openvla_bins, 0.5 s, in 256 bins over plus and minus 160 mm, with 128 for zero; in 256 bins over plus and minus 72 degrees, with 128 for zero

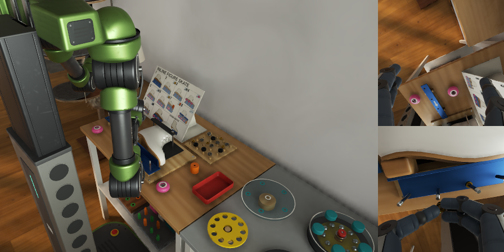R -274 74 1366, -3 83 56, 58 46 -67, 1, tips 0 -10 130, 12 8 130, -12 8 131. L -432 -334 1750, -2 83 56, 98 -8 16, 126, tips 0 75 145, 12 -74 147, -12 -74 147. Base. Camera 960, 3 -83 -56

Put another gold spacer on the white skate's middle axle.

128 130 131 128 128 128 0 128 128 128 128 128 128 128 128 128 128 128 128 128 128 128 255 128 128 128 128 128 128 128 128 128 128 128 128
